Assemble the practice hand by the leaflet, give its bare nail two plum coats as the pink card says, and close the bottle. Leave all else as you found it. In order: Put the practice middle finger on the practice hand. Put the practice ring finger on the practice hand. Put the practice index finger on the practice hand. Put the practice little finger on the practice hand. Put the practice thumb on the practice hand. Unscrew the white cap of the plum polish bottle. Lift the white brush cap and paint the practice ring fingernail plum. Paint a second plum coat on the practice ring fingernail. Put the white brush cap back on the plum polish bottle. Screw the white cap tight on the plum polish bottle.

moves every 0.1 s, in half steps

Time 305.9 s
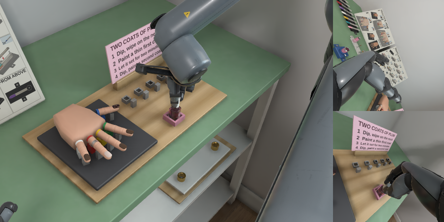C543 R520657429498600500508500600008t517535624i525559625m506560624r486542556e578550427 L449609317502485599596473494096t517513622i529394623m506393625r482393621e542628218

R502498498500432500500
R502500500502454502500
R500500500502472502500
R500500500500488500500t500513496i499493498
Rt500511497i500494498m500494498
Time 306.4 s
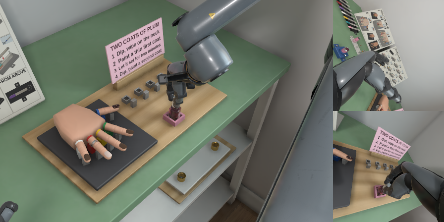C543 R520657428498600501476499597008t517535624i525559625m506560624r486542556e588548425 L449609317502485599596473494096t517513622i529394623m506393625r482393621e542628218

hold
hold
R502500500498500500500t500506498i500497499m500497499
Rt500500499i500500501m500500499
Rt500499500i500501500m500501500
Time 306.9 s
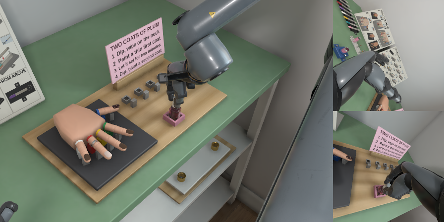C543 R520656428498600500476500597010t517534624i525559625m506561625r486542556e589548425 L449609317502485599596473494096t517513622i529394623m506393625r482393621e542628218

R500500502500502500500t500499500i500502500m500502500
R500500500500514500500t500498500i500502499m500502500
R500500500500528500500t500498500i500503500m500503500
R498502502500546500500t500492500i501508500m500508500r500499504e452500510
R498502502500564500500m500505500r500498506
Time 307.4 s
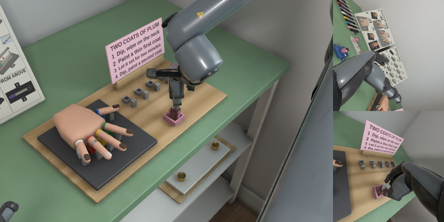C543 R520657429498600500504500600022t517528624i525566625m506568625r487542558e583549426 L449609317502485599596473494096t517513622i529394623m506393625r482393621e542628218

R498502502498582500500r500498507
R500504502498596500500r500499506
R500502502498602498500r500500504
R500502500498604498500r500500503e449522502
R500502500498602500500
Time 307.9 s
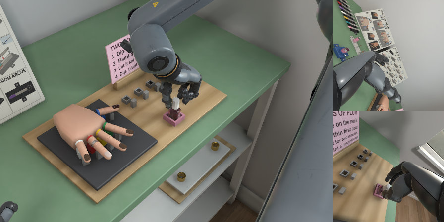C543 R520658429498600500582502557028t517525624i526569625m506569625r487540566e567555428 L449609317502485599596473494096t517513622i529394623m506393625r482393621e542628218

R500500502498602500500
R502500500498602500500
R502502500498604500500
R502502500498604500500
R502502500498602500500e520516503
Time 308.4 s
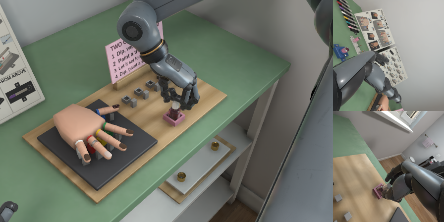C543 R520658429498600500592502462028t517525624i526569625m506569625r487540567e566562429 L449609317502486599596473494096t517513622i529394623m506393625r482393621e542628218

R504502501498602500500
R504502501498604502500
R504502501498604502500
R502500498498604502500
R502500498498604502500
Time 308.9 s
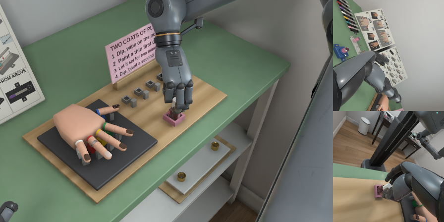C543 R521658429499600499518500402028t517525624i526569625m506569625r487540567e578563429 L449609317502485599596473494096t517513622i529394623m506393625r482393621e543627219

R502500498500600500500
R502502498500586500500
R500502498500570502500
R500500500500548502500
R502500500500530502500
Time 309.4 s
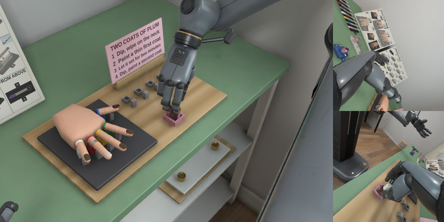C543 R521658428499600499457499410028t517525624i526569625m506569625r487540567e593559426 L449609317502485599596473494096t517513622i529394623m506393625r482393621e543627219

R500500500500514502500
hold
hold
R502496500502500500500t500504500i500496500m500497500
R502494500t500506500i499494500m500494500
R500496502502498500500i499494500
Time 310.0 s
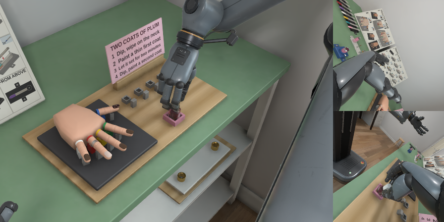C543 R521658428498600500451499413022t517528624i525566625m506566625r487540567e595558426 L449609317502485599596473494096t517513622i529394623m506393625r482393621e543627219

Rt500505500i499494500m500494500
R500500500t500505500i499494500m500494500
Rt500505500i499494500m500494500
Rt500500499i499493499m500499499
R502500500500498500500t500505498i500497498m500497498
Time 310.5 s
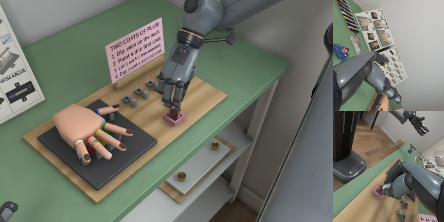C543 R521657429498600500452499412011t517532624i525558625m506560626r487540567e595558426 L449609317502485599596473494096t517513622i529394623m506393625r482393621e543627219

R502500500500486500500t501514496i500495498m500494497r500500498
R500500500500472500500t501518495i500495498m500493497r500500497e475500506
R498500502500454500500t501515496i499493498r500500497
R498500502502436500500t501515495i499492497m500492497r500500497
R500500502502416500500t501516494i499491496m500491496r500500497
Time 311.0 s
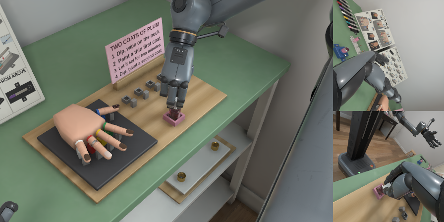C543 R521658429498600500477500403008t517534624i524558625m506559625r487540564e587560428 L449609317502485599596473494096t517513622i529394623m506393625r482393621e542628218

R499498504502402500500t502518493i499490496r500500497
R499498504502398498500t502519493m500490495r500500497
R500498502502396498500m500490496r500500497
R498496502502396498500
R498496502504396499500
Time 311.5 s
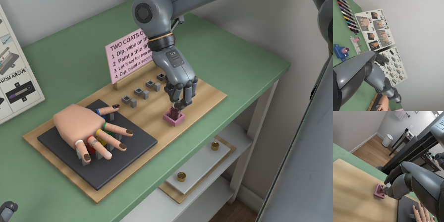C543 R521657429497600500572502431008t517534623i524558624m506559625r487540558e571563429 L449609317502485599596473494096t517513622i529394623m506393625r482393621e542628218

R498498500504396499500r500501499e460486497
R498498500502396498500
R498498500502396498500
R498498500502396500500r500501499
R498498500502398500500e503472496
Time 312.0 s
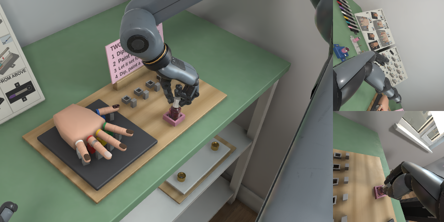C543 R521657429498600500599502513008t517534623i524558624m506559625r487541558e566558429 L449609317502485599596473494096t517513622i529394623m506393625r482393621e543627219

R498498498504398501500
R498498498502398500500
R500498498502398498500
R500498498502398500500
R501500496502400500500
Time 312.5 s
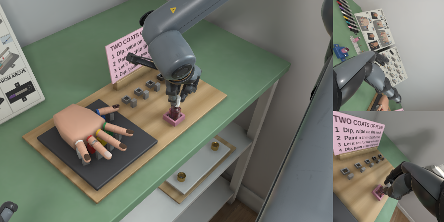C543 R520656429498600500534501594008t517534623i524558624m506559625r487542557e575551428 L449609317502485599596473494096t517513622i529394623m506393625r482393621e542628218

R501500496502414500500
R501498496500432500500
R500500498500454502500
R500500500500474502500
R502500500500488500500
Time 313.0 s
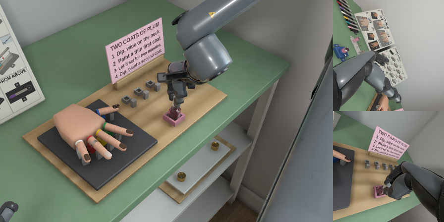C543 R520656429498600500477499597008t517534623i524558624m506559625r487542557e589549425 L449609317502485599596473494096t517513622i529394623m506393625r482393621e542628218

hold
hold
hold
hold
R500490498
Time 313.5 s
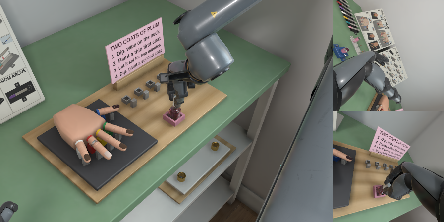C543 R520656429498600500476499597008t517534623i524558624m506559625r487542557e590549425 L449609317502485599596473494096t517513622i529394623m506393625r482393621e542628218

R499480496t502520493i499489496m500490495r500501500
R497478495498502500500
R497482495
R497484495t503520493
R496484497
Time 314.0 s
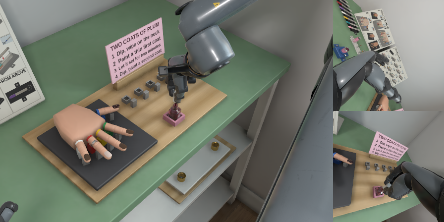C543 R520651427498600500476500597007t517534623i524558624m506559625r486543557e593547424 L449609317502485599596473494096t517513622i529394623m506393625r482393621e542628218

R498486498
R500486498
R500486500t502514496i499493498m500493497r500500499
R500484500
R500482500
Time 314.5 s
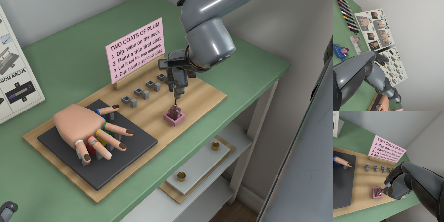C543 R519647427498600500477500597008t517534623i524558625m506559625r486543556e596547423 L449609317502485599596473494096t517513622i529394623m506393625r482393621e542628218

R500482500
R500488500
hold
hold
R500500500
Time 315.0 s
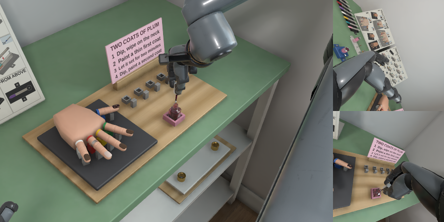C543 R519644427498600500476500597008t517534624i524558625m506559625r486543556e598546422 L449609317502485599596473494096t517513622i529394623m506393625r482393621e542628218

hold
hold
R500498498
R495490493
R488480486501502504500
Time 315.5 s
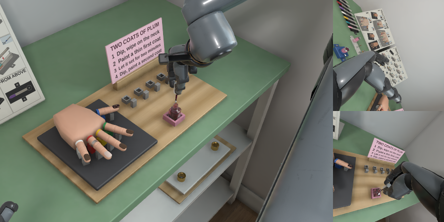C543 R519643426498600500477500597008t517534624i524558625m506559625r486543556e598546422 L449609317502485599596473494096t517513622i529394623m506393625r482393621e542628218

R483480471500506510500
R481486456501510518500
R482496450500514524500e470496507
R484504449499518528500
R484506451501518529500
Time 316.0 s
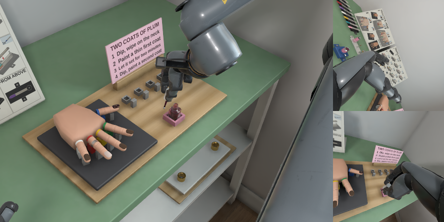C543 R514641415479598501488497599008t517534624i524558625m506559625r486543556e592545423 L449609317502485599596473494096t517513622i529394623m506393625r482393621e542628218

R482508448501518529500e430506517
R481508446499518528500e391480510
R484508449499518528500e347450491
R485504457501518529500e340458474
R483504457504518527500t502517494i499491496m500492496e366502476
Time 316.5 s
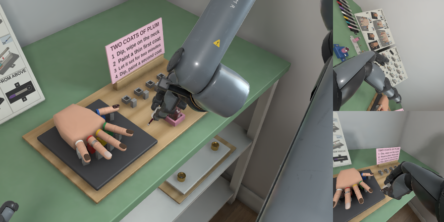C543 R509643402457590505503496600008t517534624i524558625m506559625r486543556e560539423 L449609317502485599596473494096t517513622i529394623m506393625r482393621e542628218

R484508451502518527500t502518494m500491496e395542485
R484510449499518528500e409558485
R482510452500516526500t501514495i499492497m500493497e414554478
R479510454500514522500e416548466
R477512456499512518500e422538457
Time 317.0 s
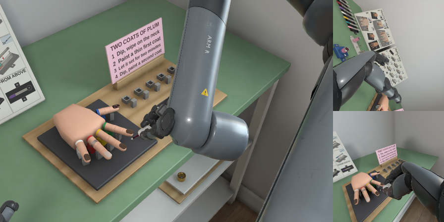C543 R503644388436575516522498598008t517534623i524557624m506559625r486543556e534552417 L449609317502486599596473494096t517513622i529394623m506393625r482393621e542628218

R476514462500508514500i499493498e434530457
R479512468500504510500e444518456
R484510477499504506500e458504463
R490506488499502504500e477498480
hold
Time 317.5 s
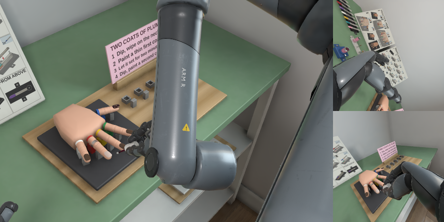C543 R497647381430569519527501596008t517534623i524558625m506559625r486543556e521556406 L449609317502485599596473494096t517513622i529394623m506393625r482393621e542628218

hold
hold
hold
hold
hold
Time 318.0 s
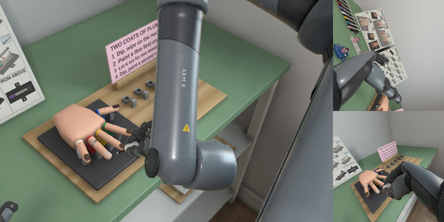C543 R497647381430569519527501596008t517534623i524558625m506559625r486543556e521556406 L449609317502485599596473494096t517513622i529394623m506393625r482393621e542628218

hold
hold
R491504503e495498493
R483506507502500498500e490492486
R478508509502502498500e487488484
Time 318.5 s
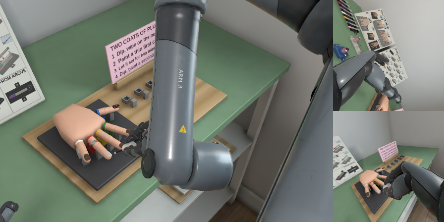C543 R495648381431569519527500596008t517534623i524558625m506559625r486543556e520555405 L449609317502485599596473494096t517513622i529394623m506393625r482393621e542628218

R476508508502502498500e488490486
R476508508e493496491
R483508507500502498500
R491508505
R498508502
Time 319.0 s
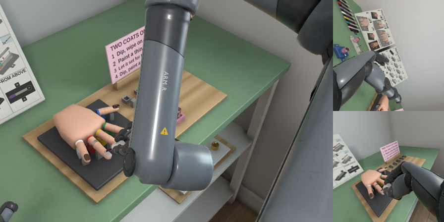C543 R490650383432570521528499596008t517534623i524558625m506559625r486543556e518554403 L449609317502485599596473494096t517513622i529394623m506393625r482393621e542628218

R502506500
hold
hold
R502500498t503515496i499492497
R505500497
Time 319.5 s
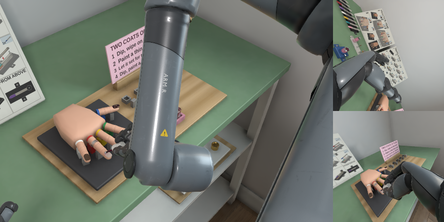C543 R491651383432570521528499596008t517534623i524558625m506559625r486543556e518555403 L449609317502485599596473494096t517513622i529394623m506393625r482393621e542628218

R505500495
R505500493
R507500493
R507500493
R507500493
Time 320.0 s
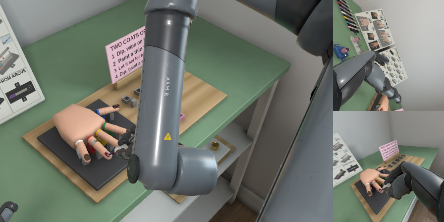C543 R492651382432570521528499596008t518534624i524558625m506559625r486543556e517556402 L449609317502485599596473494096t517513622i529394623m506393625r482393621e542628218

hold
R500498498
R498494498
R498490498
R495494505
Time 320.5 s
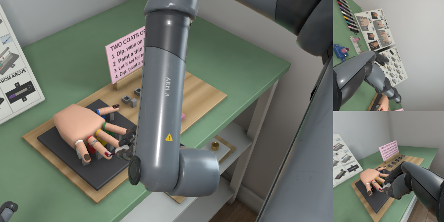C543 R493650381432570521528499596008t518534624i524558625m506559625r486543556e517556402 L449609317502485599596473494096t517513622i529394623m506393625r482393621e542628218

R492498511
R491500515
R493502515
R496504510
R498506502
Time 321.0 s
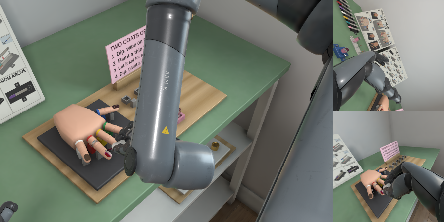C543 R491650384432570521528499596008t518534624i524558625m506559625r486543556e518554403 L449609317502485599596473494096t517513622i529394623m506393625r482393621e542628218

Rt501515495
R502502498
hold
R502502498
R505500497
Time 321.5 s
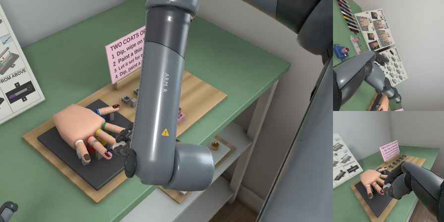C543 R491651384432570521528499596008t517534624i524558625m506559625r486543556e518555403 L449609317502485599596473494096t517513622i529394623m506393625r482393621e542628218

R505500495
R507500493
R507500493
R507500493
R505500493
